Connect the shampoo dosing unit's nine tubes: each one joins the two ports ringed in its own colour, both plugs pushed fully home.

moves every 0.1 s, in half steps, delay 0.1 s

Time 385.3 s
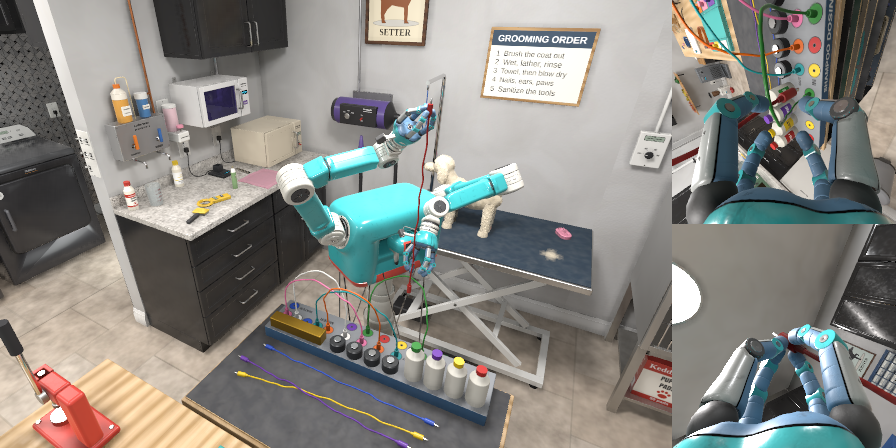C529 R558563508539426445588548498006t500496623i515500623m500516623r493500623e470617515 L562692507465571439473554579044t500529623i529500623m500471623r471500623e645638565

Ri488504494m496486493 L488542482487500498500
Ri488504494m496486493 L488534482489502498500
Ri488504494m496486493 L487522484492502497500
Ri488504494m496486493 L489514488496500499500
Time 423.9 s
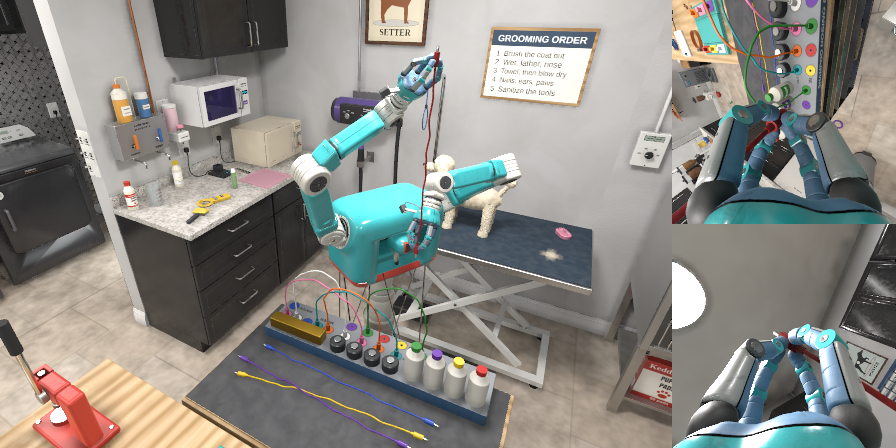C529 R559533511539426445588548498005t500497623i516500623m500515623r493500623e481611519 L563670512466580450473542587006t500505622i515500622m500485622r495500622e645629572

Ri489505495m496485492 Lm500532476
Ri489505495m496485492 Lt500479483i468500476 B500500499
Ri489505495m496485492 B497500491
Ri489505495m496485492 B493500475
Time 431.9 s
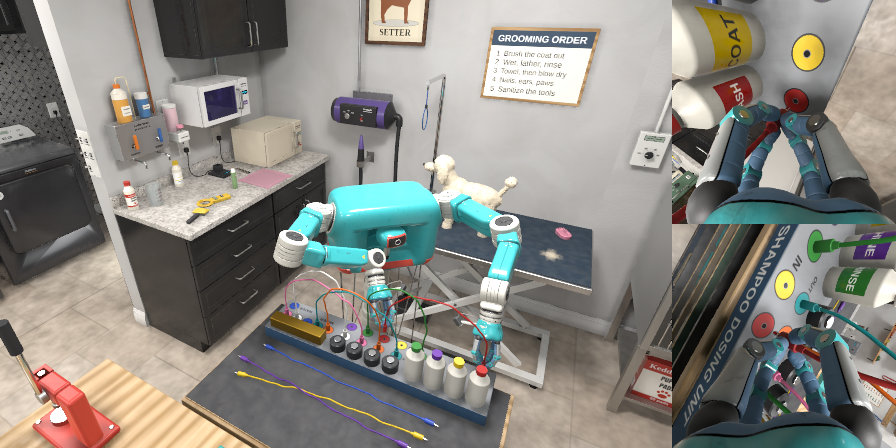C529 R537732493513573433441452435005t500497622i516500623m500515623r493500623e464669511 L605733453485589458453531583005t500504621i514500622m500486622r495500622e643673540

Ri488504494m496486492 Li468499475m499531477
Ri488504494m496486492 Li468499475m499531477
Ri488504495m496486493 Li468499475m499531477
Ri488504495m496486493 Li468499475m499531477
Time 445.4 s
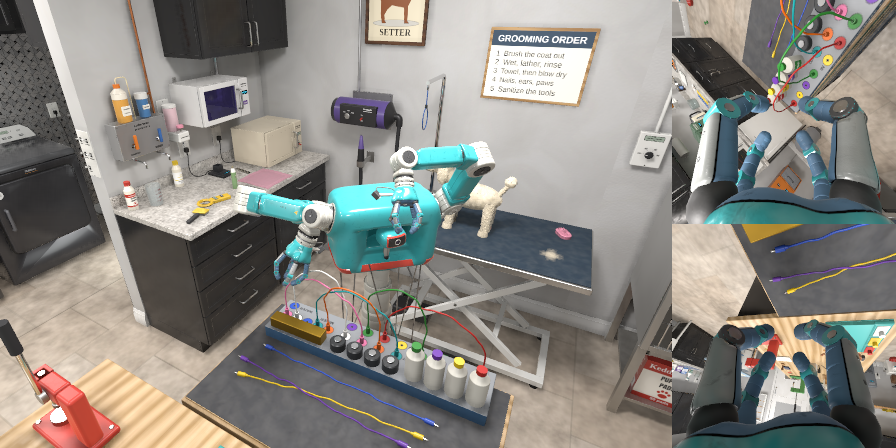C529 R457684485453587485505486401032t500478623i523500623m500523623r478500623e429644541 L551651507500580440430543557045t500529623i529500623m500471623r472500623e618618566

R438564457531496508500
R445574464529496507500
R452582471529494507500
R459588478529496507500
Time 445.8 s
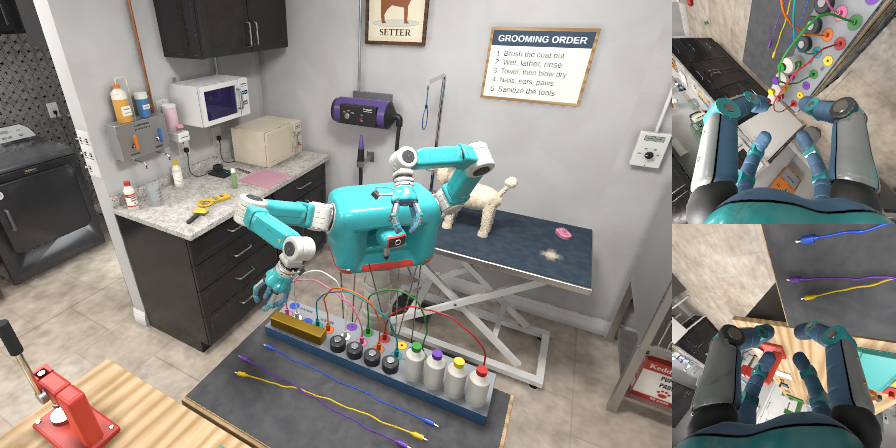C529 R443700476448585504508510401032t500478623i523500623m500523623r478500623e432652533 L551651507500580440430542557045t500529623i529500623m500471623r472500623e618618566

R468592484526496505500e523536462
R473596490524496504500
R477596495524498504500
R482590498521498504500
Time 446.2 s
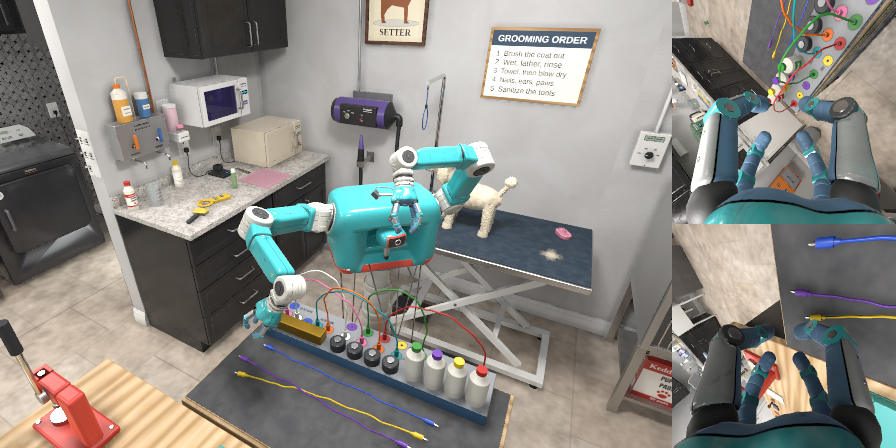C529 R436721473444581520510531405032t500478623i523500623m500523623r478500623e437661525 L551651507500580440430542557045t500529623i529500623m500471623r472500623e618618566

R487580501518498502500
R489566505513498502500
R491556506511498502500
R492542504509498501500
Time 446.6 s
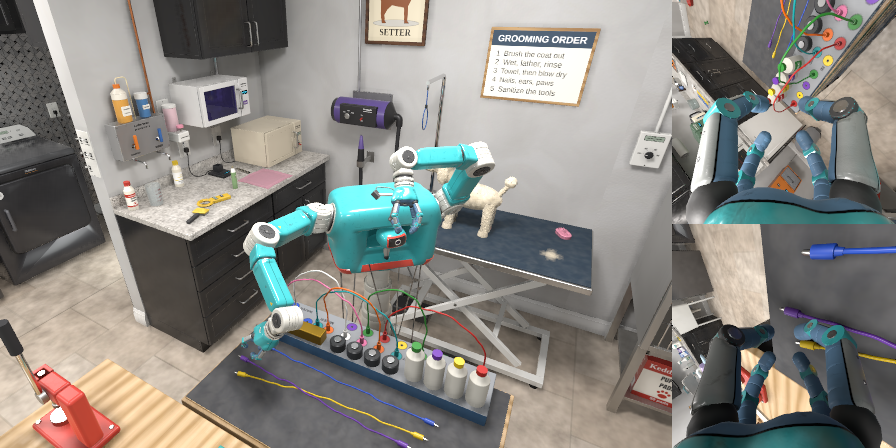C529 R433738474442576530511543411032t500478623i523500623m500523623r478500623e440671520 L551651507500580440430542557045t500529623i529500623m500471623r472500623e618618566

R493530503507500500500
R498518503e511510491
hold
hold
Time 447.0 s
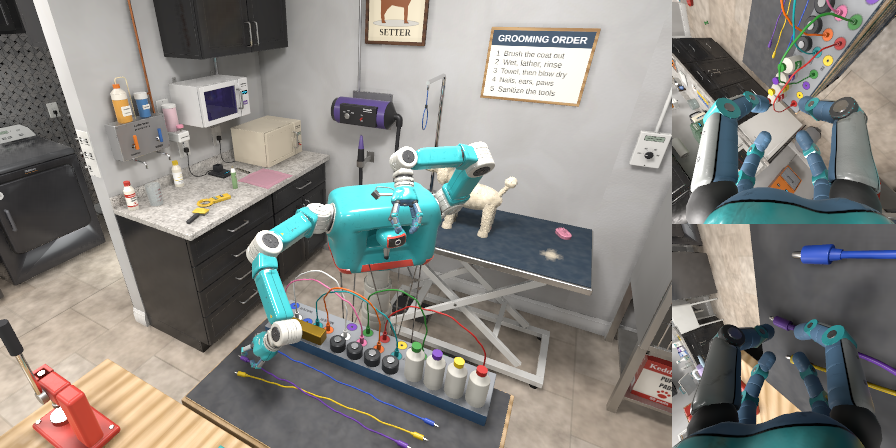C529 R432744474442574533511547413032t500478623i523500623m500523623r478500623e442674519 L551652507500580440430542557045t500529623i529500623m500471623r472500623e618618566

hold
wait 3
R500498500
hold
hold
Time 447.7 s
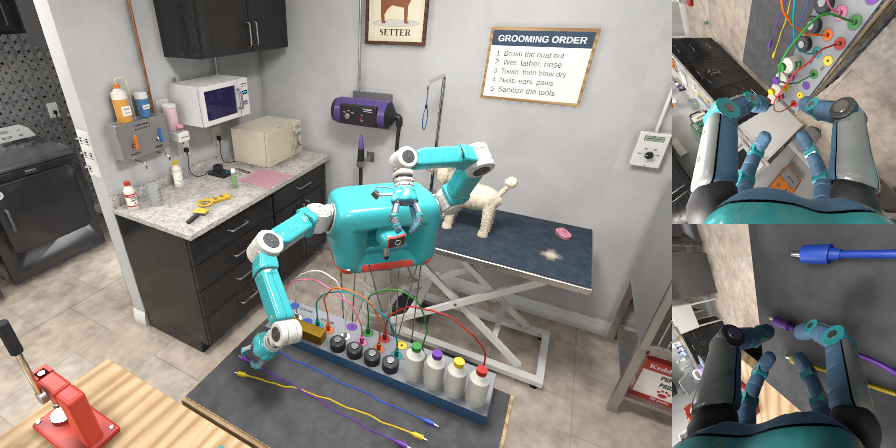C529 R432744474442574533511547412032t500478623i523500623m500523623r478500623e442674519 L551651507500580440430542557045t500529623i529500623m500471623r472500623e618618566

hold
R490502508
R478508512
R467514517500502500500
R466518519
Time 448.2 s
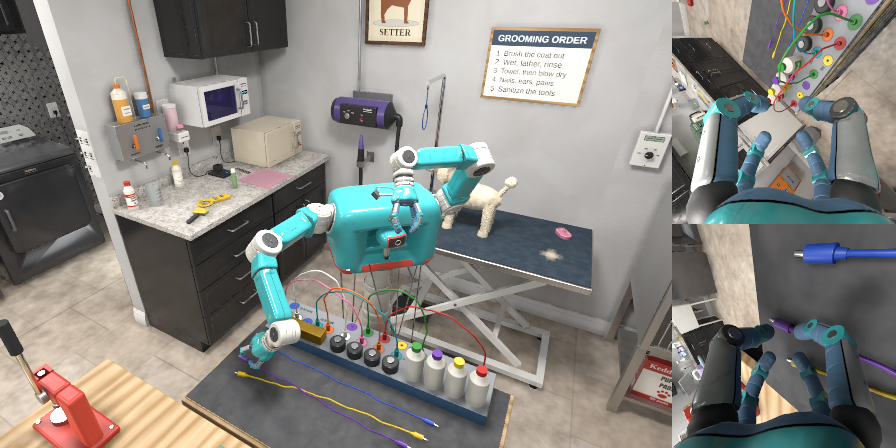C529 R429746475442575533511547412032t500478623i523500623m500523623r478500623e439674520 L551651507500580440430542557045t500528623i529500623m500471623r472500623e618618566

R472522517500502500500
R480520513500502500500
R487516508
R495512504
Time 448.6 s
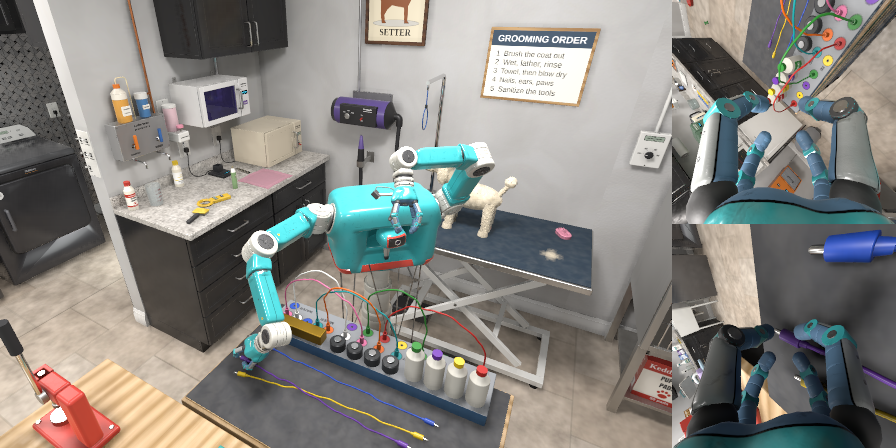C529 R424751478442574534509547412032t500478623i523500623m500523623r478500623e437676522 L551651507500580440430542557045t500528623i529500623m500471623r472500623e618618566

R499506502
hold
Ri501500501m500501501
hold
Rt500505500i498500501m500498501r505500500
R499500502i496500501m500496501
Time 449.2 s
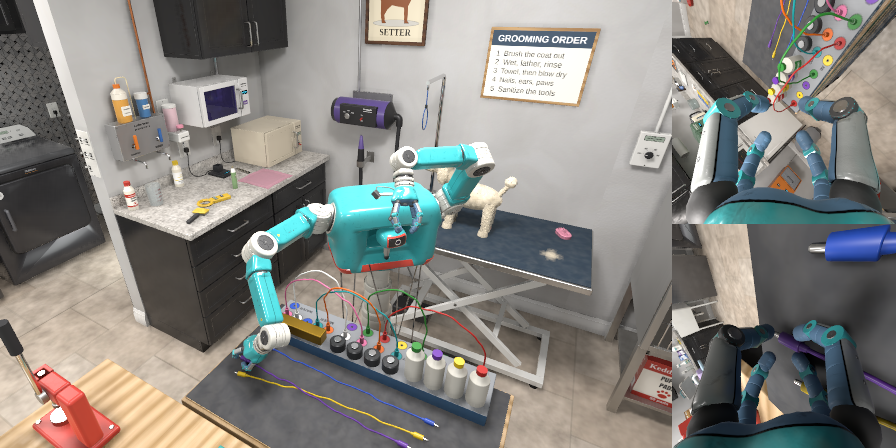C529 R423751478443574534509547412030t500478623i522500623m500521623r478500623e437677521 L551651507500580440430542557045t500529623i529500623m500471623r472500623e618618566

R499496502t500505500r506500500
R499496502500502500500t500506500i495500500m500495500r506500500
R501496503t500505500i494500500m500494500r506500500
Rt500505500i499500500m500498500r506500500
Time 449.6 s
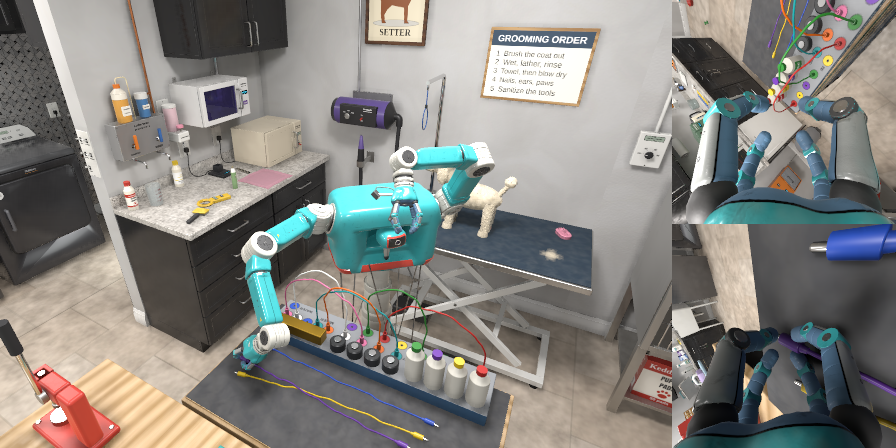C529 R423751478443575534508547412020t500485623i518500624m500518624r484500624e437677522 L551651507500580440430542557045t500529623i529500623m500471623r472500623e618618566

Rt500506499m500499499r506500499
R500500500t500505500r506500500
Rt500505500i499500499r506500500
R501500503t500504500r505500500
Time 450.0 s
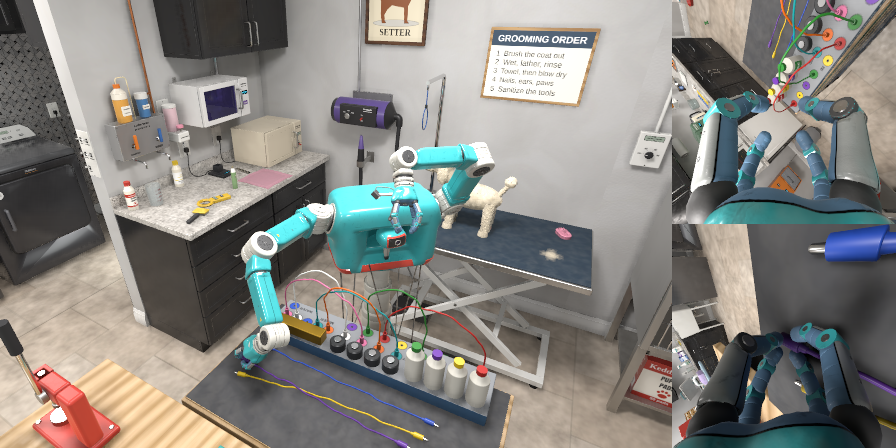C529 R423751478443574535508547412013t500491623i518500624m500517624r490500624e437677521 L551651507500580440430542557045t500529623i529500623m500471623r472500623e618618566

Rt500505500r506500499
R499500502t500502499i496500499m500497499r504500498
R499502502t500506496i489500495m500489495r511500493
Rt500511492i482500491m500482491r518500488
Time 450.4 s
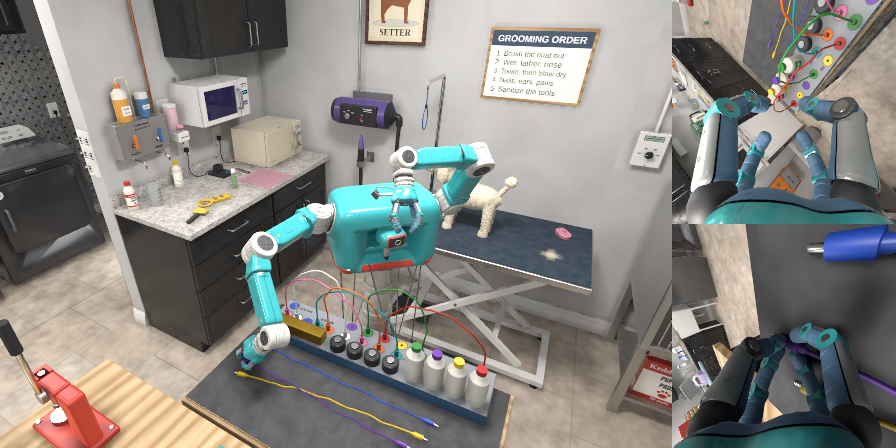C529 R423752479443574534508547412010t500493624i517500623m500517623r493500624e437677521 L551651507500580440430542557045t500528623i529500623m500471623r472500623e618618566

Rt500513491i480500489m500480489r521500486
Ri480500489
hold
Rm500482490
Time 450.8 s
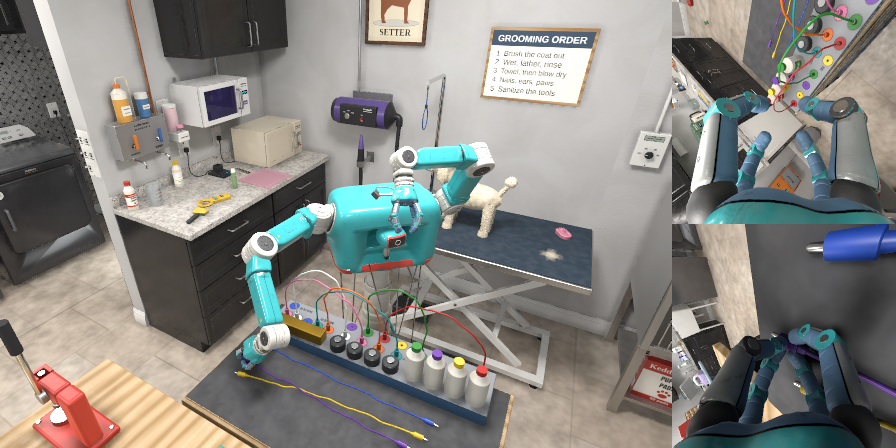C529 R423752478443574534508547412006t500495622i516500623m500515622r493500623e437677521 L551651507500580440430542557045t500529623i529500623m500471623r472500623e618618566

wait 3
R501498503
R501496503
R500490500500500500500
R500484500t500509495i483500491m500485492r517500489
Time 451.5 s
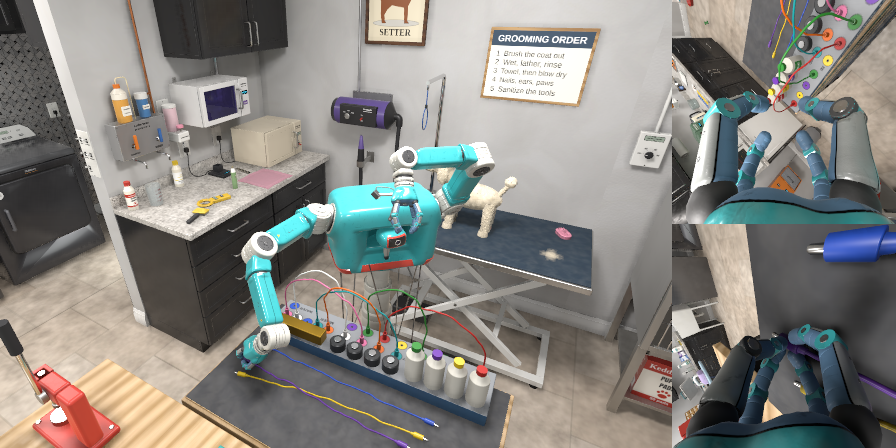C529 R423752479443574535508547412006t500495621i515500623m500515622r494500623e437677522 L551651507500580440430542557045t500529623i529500623m500471623r472500623e618618566

R502474501t500507496i486500493m500488494r514500491
R502470501
R502480501
hold
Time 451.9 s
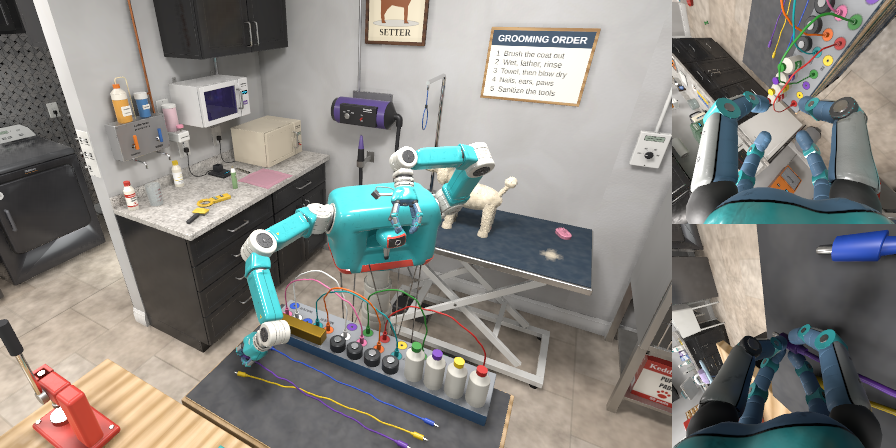C529 R424747478443574534508547412007t500495622i516500623m500515623r494500623e436674522 L551651507500580440430542557045t500529623i529500623m500471623r472500623e618618566

hold
R509490489499498502500
R520480477498496503500
R533468462494492506500
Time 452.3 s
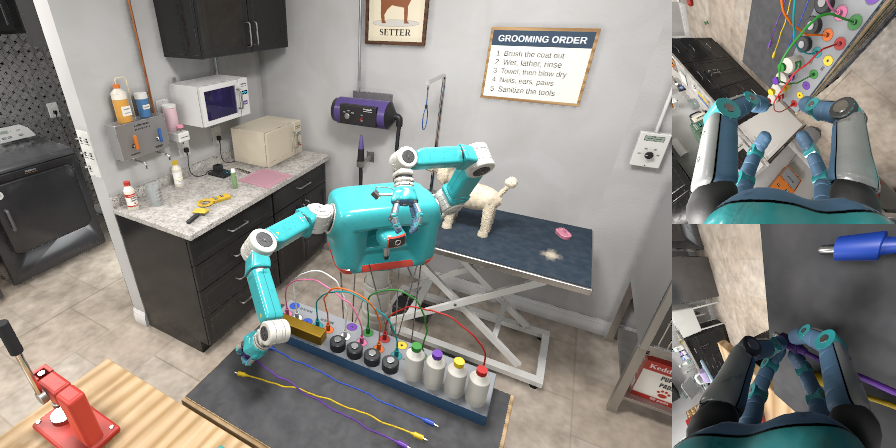C529 R425746477442574534509547412007t500495622i516500623m500515623r494500623e438674521 L551651507500580440430543557045t500529623i529500623m500471623r472500623e618618566

R543458449490488508500e543488475
R555446438487484513500e556480472
R565436435485482516500e563478474
R572428435481478518500e562474479
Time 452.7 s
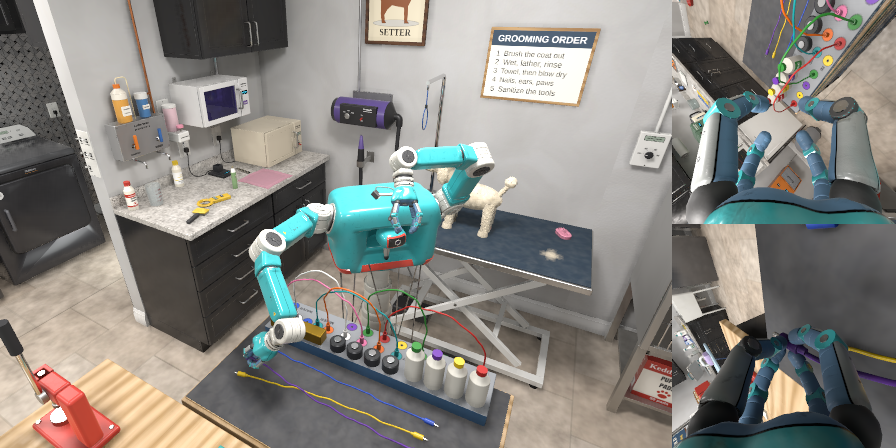C529 R435736464433571522514541410007t500495622i516500623m500515623r494500623e450670515 L551651507500580440430543557045t500529623i529500623m500471623r472500623e618618566

R572424437480474520500
R573418443478470522500
R573418450476470522500
R572420456475470524500
